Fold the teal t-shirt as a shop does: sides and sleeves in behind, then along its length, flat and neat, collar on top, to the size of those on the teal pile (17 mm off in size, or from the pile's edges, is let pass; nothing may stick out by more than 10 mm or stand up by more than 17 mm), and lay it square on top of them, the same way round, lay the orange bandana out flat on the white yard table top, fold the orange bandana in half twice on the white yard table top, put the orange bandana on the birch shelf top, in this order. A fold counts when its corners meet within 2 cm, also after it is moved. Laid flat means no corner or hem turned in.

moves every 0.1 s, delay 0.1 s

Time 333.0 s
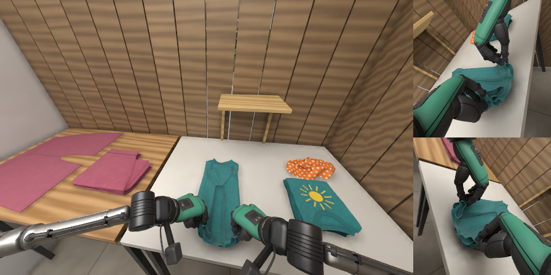C532 R522611299495600508451491587000t515538626i521552626m503553626r487547622l472549609e616564241 L490612306507600506421509439000t518453621i526441626m504448624r487449622l472448610e386563264

R500495500 L499493500t502473484r500501499
L500497500500499500500i494525489r500502499l501501500
Lt503472484
hold
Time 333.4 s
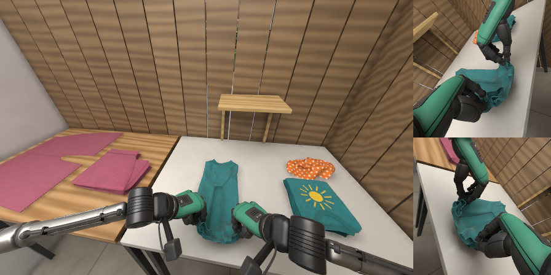C532 R522609299495600508452491587000t515538626i521552626m503553626r487547622l472549609e616564242 L490609306507600506422509438000t517453621i525441627m503448624r487450621l472448610e385562264

hold
R500496500 L500496500500500501500m501508496
R500491500499501499500 L499491500499500501500
R501484501498501499500 L499484501499499501500l500501500
R501479502498501499500 L499480502498499502500m502508496
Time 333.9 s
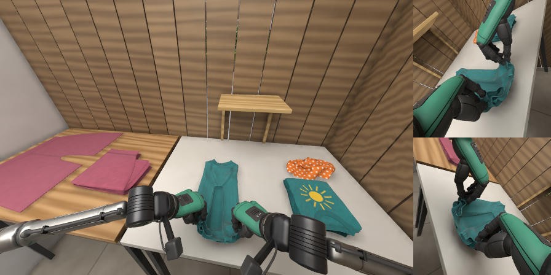C532 R523607299496600507452492587000t515538626i521552626m503553626r487547622l472549609e616564242 L490607306506600505423508437000t517452621i525441627m503448624r487451621l473449610e386562265

R502476504498500499500 L500476503498499502500t503472483
R502476505498500498500 L499476504498498502500
R502477506497501498500 L499476504498498502500i494526488m501509496
R502477506e498489512 L499477505498498502500
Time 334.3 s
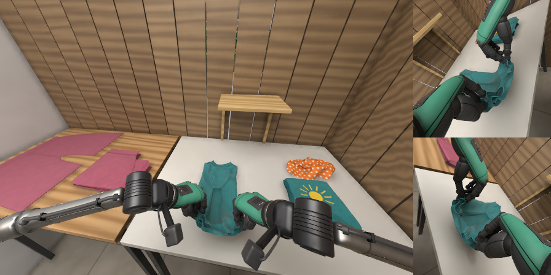C532 R523598300498600504452495588000t515538626i521552626m503553626r487547622l472549609e615561246 L489598307504600503424505436000t517453621i525441627m504448624r487451621l473450610e386560268

R502477508497501499500 L500478507498499502500
R503478510 L500478509499499503500
R503479512497501498500 L501479511499499503500
R504480513 L501480513498498502500
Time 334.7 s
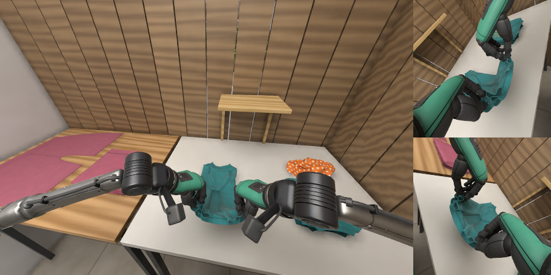C532 R524589303499600501454499589000t515538626i521552626m503553626r487547622l472549609e614557251 L489590310501600500425501434000t517453621i525441627m505448624r487451621l473450610e389559273

R503483514498500499500 L501484514498498502500
R502486513498500499500 L501486513
R502489510 L501489510499499501500
R502492507499501499500 L501492507
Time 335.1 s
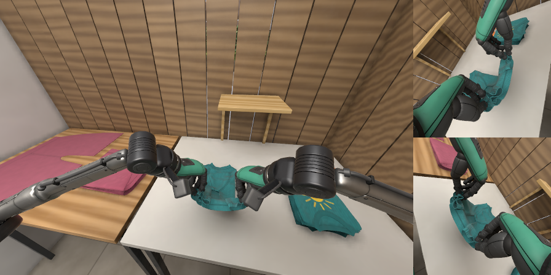C532 R525582309501600498454503589000t515538626i521552626m503553626r487547622l472549609e612554256 L489583315498600498426497433000t517453621i525441627m505448624r487451621l473450610e393559278

L500497503
L500499501
R500500500
hold
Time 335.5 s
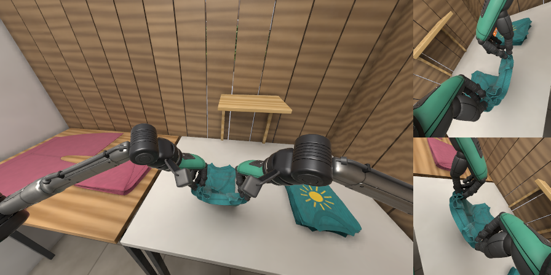C532 R526580310502600497455504589000t515538626i521552626m503553626r487547622l472549609e612554257 L489581317498600497427497432000t517453621i525441627m505448624r487451621l473450610e394558279

hold
B501500500
B506500500
B515500500
L500500502 B524501499
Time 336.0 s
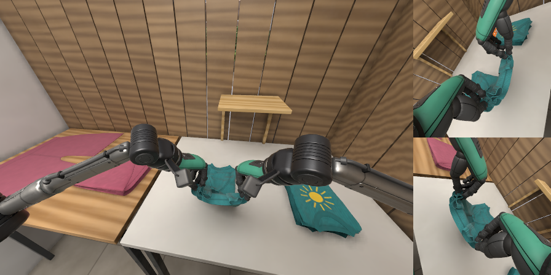C532 R526580311502600497455503589000t515538626i521552626m503553626r487547622l472549609e612554257 L489581317498600498427497432000t517453621i525441627m505448624r487451621l473450610e394558280

B531501499
B535501499
B534501500
B529501499
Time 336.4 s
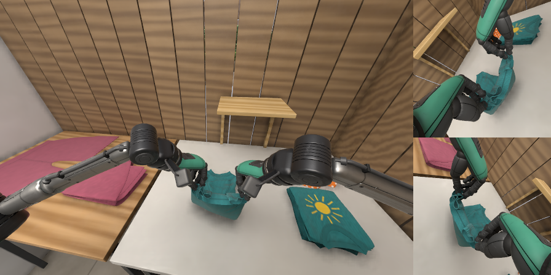C532 R526581310502600497455504589000t515538626i521552626m503553626r487547622l472549609e611554255 L489581317498600497427497432000t517453621i525441627m505448624r487451621l473450610e394558277

B521501499
B511500500
hold
hold
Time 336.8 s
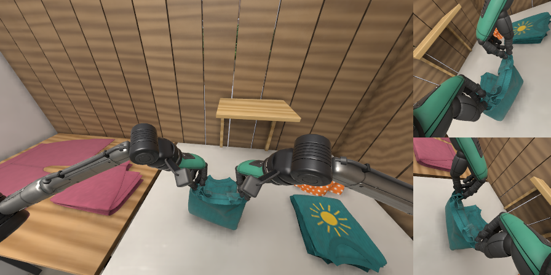C532 R526581310502600496455504589000t515538626i521552626m503553626r487547622l472549609e611554256 L489581316498600497427496432000t517453621i525441627m505448624r487451621l473450610e394558278

hold
hold
hold
hold
